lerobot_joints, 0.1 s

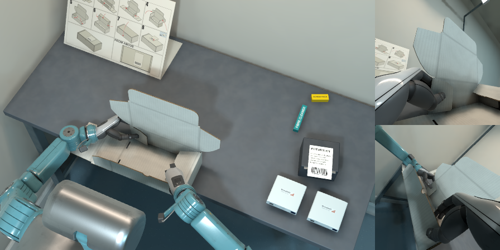R joints 58 26 -64 121 27 -66 32, 474 27 868, 22 18 -96, 64 71 28, 33, tips 16 24 124, 21 68 125, 4 74 125. L joints 26 36 -13 74 135 -46 -49, 578 241 840, 22 -90 -37, -85 1 -53, 0, tips 22 -46 120, 19 -62 126, 4 -55 124. Torso joints 231. Base. Camera -143 -414 2454, 44 28 -85, 51 -86 -1
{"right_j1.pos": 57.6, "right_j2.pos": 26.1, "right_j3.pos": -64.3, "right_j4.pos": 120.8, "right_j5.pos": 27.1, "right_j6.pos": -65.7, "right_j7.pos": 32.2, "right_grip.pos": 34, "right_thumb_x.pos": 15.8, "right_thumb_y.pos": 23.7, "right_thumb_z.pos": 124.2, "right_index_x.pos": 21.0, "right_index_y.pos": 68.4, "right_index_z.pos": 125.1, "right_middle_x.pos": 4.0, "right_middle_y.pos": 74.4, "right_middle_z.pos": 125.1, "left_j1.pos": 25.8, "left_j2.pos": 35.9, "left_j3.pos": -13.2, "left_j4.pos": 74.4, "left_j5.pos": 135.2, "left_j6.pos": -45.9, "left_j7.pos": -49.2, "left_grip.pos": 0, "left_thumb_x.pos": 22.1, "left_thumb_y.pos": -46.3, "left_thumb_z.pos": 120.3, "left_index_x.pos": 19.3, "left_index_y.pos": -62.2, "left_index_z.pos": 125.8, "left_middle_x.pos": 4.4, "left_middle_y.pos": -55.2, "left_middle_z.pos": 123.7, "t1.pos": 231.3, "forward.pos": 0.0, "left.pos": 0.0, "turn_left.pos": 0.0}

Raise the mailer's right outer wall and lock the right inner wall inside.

{"right_j1.pos": 61.5, "right_j2.pos": 22.6, "right_j3.pos": -66.1, "right_j4.pos": 117.9, "right_j5.pos": 30.2, "right_j6.pos": -72.7, "right_j7.pos": 31.0, "right_grip.pos": 17, "right_thumb_x.pos": 15.6, "right_thumb_y.pos": 27.8, "right_thumb_z.pos": 123.7, "right_index_x.pos": 21.0, "right_index_y.pos": 66.4, "right_index_z.pos": 125.1, "right_middle_x.pos": 4.0, "right_middle_y.pos": 71.4, "right_middle_z.pos": 125.1, "left_j1.pos": 25.9, "left_j2.pos": 35.9, "left_j3.pos": -13.3, "left_j4.pos": 74.4, "left_j5.pos": 135.1, "left_j6.pos": -46.2, "left_j7.pos": -49.3, "left_grip.pos": 0, "left_thumb_x.pos": 16.8, "left_thumb_y.pos": -65.2, "left_thumb_z.pos": 109.6, "left_index_x.pos": 19.5, "left_index_y.pos": -39.3, "left_index_z.pos": 115.9, "left_middle_x.pos": 4.5, "left_middle_y.pos": -53.3, "left_middle_z.pos": 122.7, "t1.pos": 230.5, "forward.pos": 0.0, "left.pos": -0.1, "turn_left.pos": 0.0}
